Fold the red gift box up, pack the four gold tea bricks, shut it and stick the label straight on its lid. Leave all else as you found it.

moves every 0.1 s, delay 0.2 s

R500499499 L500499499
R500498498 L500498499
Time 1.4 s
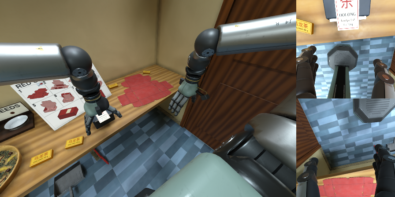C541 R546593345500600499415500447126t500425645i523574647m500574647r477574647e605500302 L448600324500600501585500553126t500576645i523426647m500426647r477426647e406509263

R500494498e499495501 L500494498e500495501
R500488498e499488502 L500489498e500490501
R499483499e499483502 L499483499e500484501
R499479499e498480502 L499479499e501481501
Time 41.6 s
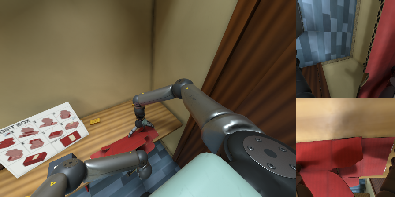C541 R486685360503599488586504551126t500397625i523602629m500602629r477602629e541570349 L481705314474586544454449572126t500604624i523398628m500398628r477398628e433604271

hold
R503505496 Lt500474516
hold
hold
hold
hold
hold
hold
hold
hold
hold
hold
hold
hold
hold
hold
Rt500502502
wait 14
R503498501499498495500
R503493507497498494500t500502503
R504494516493497497500
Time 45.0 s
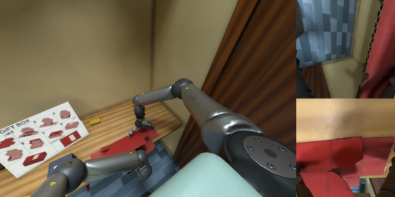C541 R487684360503599488586504550126t500397624i523602629m500602629r477602629e541570349 L481705314474586544454449572126t500603624i523398628m500398628r477398628e433604271

R507497524489498502500
R509500531490499504500
R509501533494499503500t500502501
R505502530498499502500t500501500
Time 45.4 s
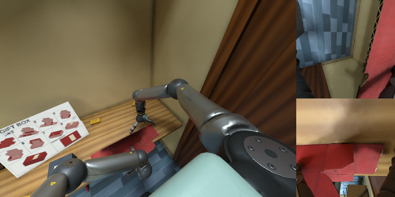C541 R489682368504597475585510551126t500398626i523602629m500602629r477602629e536570348 L481705314474586544454449573126t500603624i523398628m500398628r477398628e434604271

R500502525501500501500t500499499
R498501521505501499500t500498498
R497500515508501497500t500498498
R498500508
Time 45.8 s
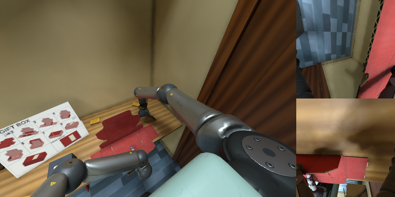C541 R490683381502597474585513552126t500399626i523602629m500602629r477602629e523575344 L481705314474586544454449572126t500603624i523398628m500398628r477398628e434604271

R499500502502500499500
hold
hold
hold
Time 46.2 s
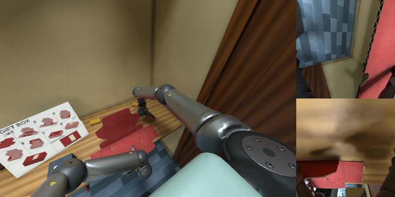C541 R489683384504598479585508552126t500398625i523602629m500602629r477602629e521575343 L481705314474586544454449572126t500603624i523398628m500398628r477398628e434604271

hold
hold
R501500499
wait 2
Lt500475516
hold
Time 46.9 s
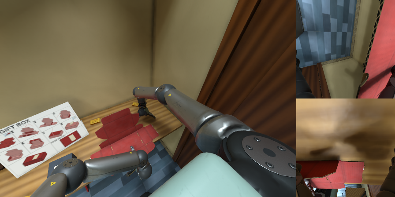C541 R490683384504598479585508552126t500398625i523602629m500602629r477602629e522574344 L481705314474586544454449572126t500603624i523398628m500398628r477398628e434604271

R504500500502500499500
R510501502507500498500
R516501504512501496500
R520501504517503496500
R519503503519506498500
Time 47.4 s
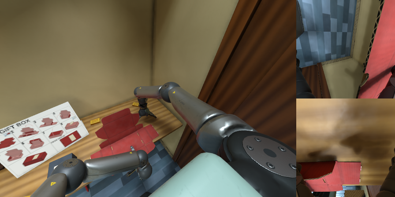C541 R494684385507599488585500552126t500398625i523602629m500602629r477602629e531571347 L481705314474586544454449573126t500604624i523398628m500398628r477398628e434604271

R514505501520510501500
R508506499518511502500
R504505499513509503500
R511502492508505502500
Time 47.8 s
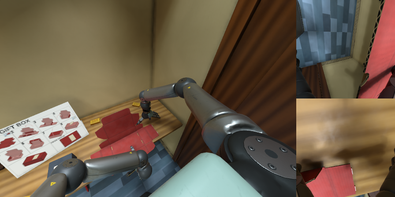C541 R499685386507599513591488541126t500398625i523602629m500602629r477602629e544569349 L481705314474586544454449572126t500604624i523398628m500398628r477398628e433604271

R525497480504502500500
R527494471
R517495467
R503497467
